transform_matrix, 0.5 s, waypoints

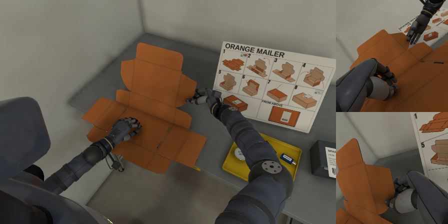R 682 71 970, -16 90 -41, 98 18 0, 7, tips 15 36 125, 21 58 126, 4 58 125, -12 58 122, -28 60 109. L 491 224 878, 72 -13 -68, -67 12 -73, 2, tips 15 -41 123, 21 -58 126, 5 -58 125, -12 -59 122, -28 -60 109. Base. Camera 111 -223 1675, 51 37 -78, 51 -86 -7
right matrix: -0.076 0.983 -0.165 0.682 0.402 0.181 0.897 0.071 0.912 0.002 -0.409 0.970; gripper: 0.007; thumb: 0.015 0.036 0.125; index: 0.021 0.058 0.126; middle: 0.004 0.058 0.125; ring: -0.012 0.058 0.122; little: -0.028 0.060 0.109
left matrix: -0.175 -0.668 0.723 0.491 -0.984 0.118 -0.130 0.224 0.002 -0.734 -0.679 0.878; gripper: 0.002; thumb: 0.015 -0.041 0.123; index: 0.021 -0.058 0.126; middle: 0.005 -0.058 0.125; ring: -0.012 -0.059 0.122; little: -0.028 -0.060 0.109
base: 0.000 0.000 0.000

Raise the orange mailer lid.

right matrix: -0.075 0.984 -0.164 0.683 0.404 0.181 0.897 0.071 0.912 0.001 -0.411 0.970
left matrix: -0.170 -0.688 0.706 0.489 -0.985 0.116 -0.125 0.225 0.004 -0.717 -0.697 0.866; gripper: 0.040; thumb: 0.017 -0.004 0.126; middle: 0.004 -0.058 0.125
